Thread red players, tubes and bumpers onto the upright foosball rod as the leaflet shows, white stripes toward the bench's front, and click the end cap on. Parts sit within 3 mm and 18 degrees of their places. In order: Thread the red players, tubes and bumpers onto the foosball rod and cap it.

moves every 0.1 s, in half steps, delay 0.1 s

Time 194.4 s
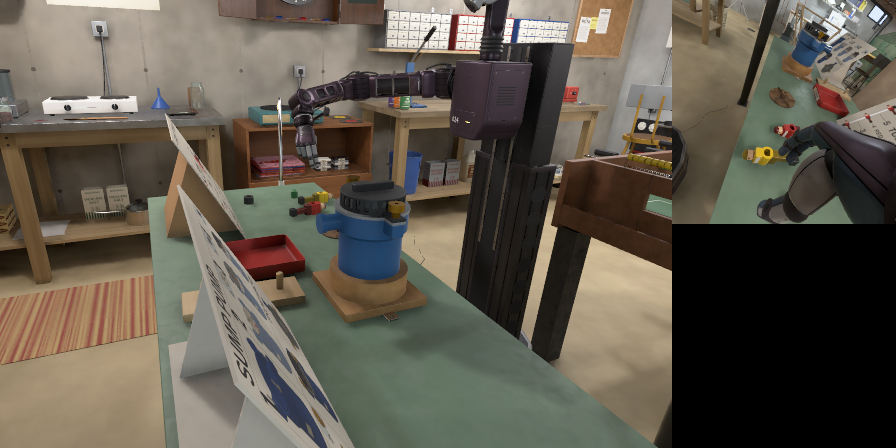C522 R485580593524597507502506400052t513507605i520572605m505571605r492534555l482533550e521528656

R529472503494502468500e499490498
R524474501493500473500e498488494
R520476501496500478500
R515482500496500484500
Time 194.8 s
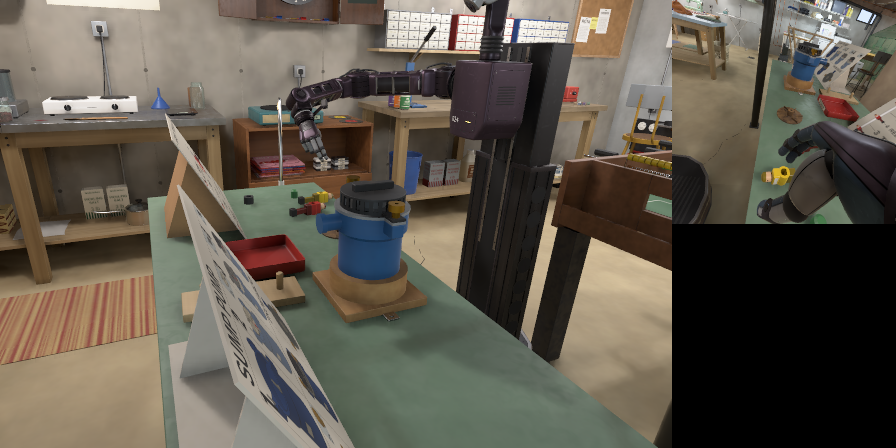C522 R491575594544590502502501400052t513507605i520572605m505571605r492534555l482533550e521525656

R509488501498500490500
R506492500
R504496499
hold
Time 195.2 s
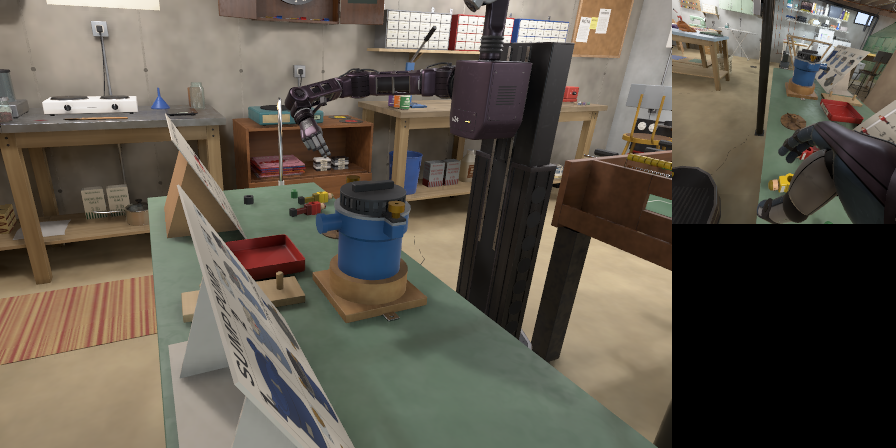C522 R493572594550587501502500400052t513507605i520572605m505571605r492534555l482533550e520525655

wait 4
R504500499
hold
hold
hold
B501499502
B503494510
B508487523
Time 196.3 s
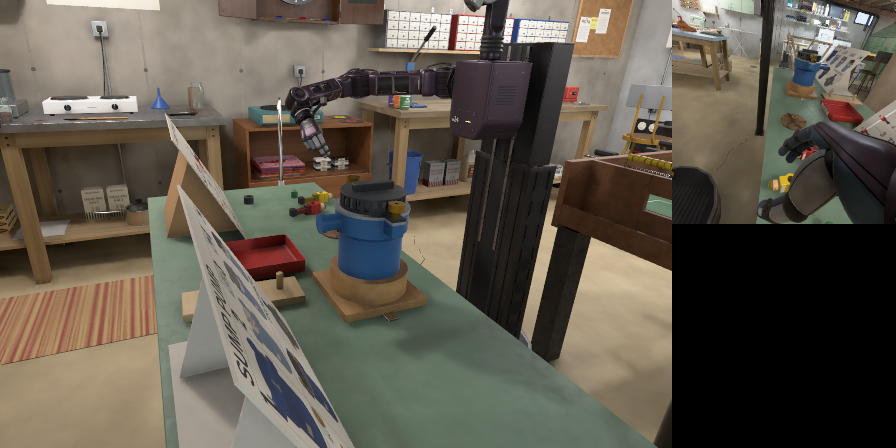C522 R493573594550587501503500400052t513507605i520572605m505571605r492534555l482533550e520525655

B513479537
B518473549
B522467559
B526462569
